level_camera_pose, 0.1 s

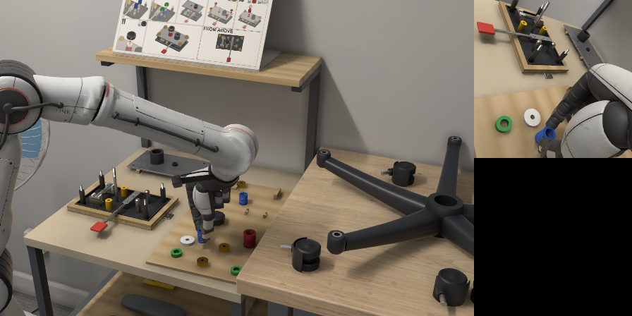R -74 726 1117, 0 100 0, -38 -1 93, 4, tips 21 50 176, 22 87 178, 9 63 90, -14 59 80, -31 59 73. Base. Camera 785, 0 44 90, 100 -1 0
R482681529500600500462499593004t500500500i500500500m500500500r500500500l500500500 B500500500

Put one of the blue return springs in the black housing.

R476678536500600500462500593000t501512497i501489497m500502498r500501500l500501499
